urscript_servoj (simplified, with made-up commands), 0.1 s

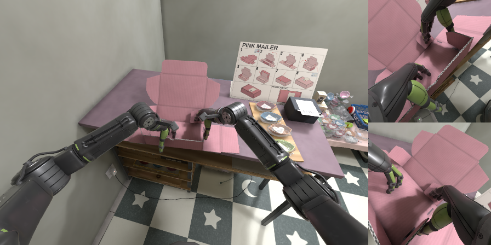R joints 44 17 -42 78 39 -60 18, 583 -48 834, 3 23 -97, 93 36 11, 94, tips 15 -8 124, 21 101 125, 3 101 125, -13 101 121, -27 101 104. L joints 50 30 -57 92 47 -72 29, 505 95 822, -15 -1 -99, -91 39 13, 93, tips 15 7 125, 21 -89 125, 3 -113 121, -13 -94 122, -27 -95 107. Torso joints 394. Base. Head 3 46. Camera 72 4 1369, 71 4 -70, 5 -100 0
right: servoj([0.7730, 0.2966, -0.7246, 1.3667, 0.6863, -1.0506, 0.3140])
right: rq_move(6)
right: set_thumb([0.015, -0.008, 0.124])
right: set_index([0.021, 0.101, 0.125])
right: set_middle([0.003, 0.101, 0.125])
right: set_ring([-0.013, 0.101, 0.121])
right: set_little([-0.027, 0.101, 0.104])
left: servoj([0.8711, 0.5209, -0.9993, 1.6113, 0.8120, -1.2629, 0.5015])
left: rq_move(8)
left: set_thumb([0.015, 0.007, 0.125])
left: set_index([0.021, -0.089, 0.125])
left: set_middle([0.003, -0.113, 0.121])
left: set_ring([-0.013, -0.094, 0.122])
left: set_little([-0.027, -0.095, 0.107])
set_torso([0.394])
set_base([0.000, 0.000, 0.0000])
set_head([0.0503, 0.8001])

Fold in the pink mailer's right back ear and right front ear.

right: servoj([0.7761, 0.2931, -0.7255, 1.3581, 0.6887, -1.0498, 0.3108])
right: rq_move(5)
right: set_thumb([0.015, -0.007, 0.125])
right: set_middle([0.004, 0.101, 0.126])
right: set_ring([-0.013, 0.102, 0.122])
left: servoj([0.8722, 0.4947, -1.0202, 1.5376, 0.8608, -1.2984, 0.4710])
left: rq_move(14)
left: set_thumb([0.015, 0.008, 0.125])
left: set_index([0.021, -0.092, 0.125])
left: set_middle([0.004, -0.103, 0.125])
set_base([0.000, 0.000, -0.0001])
